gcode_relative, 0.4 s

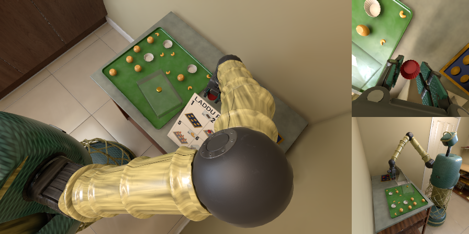R 622 -484 130, 1 1 -100, -11 -99 -1, 43. Base. Camera 225 -447 930, 27 8 -96, 42 -91 4

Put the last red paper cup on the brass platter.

G91 G1 X-10.0 Y-96.3 Z-3.1 A0.0 B-0.1 C-13.1 S41.9
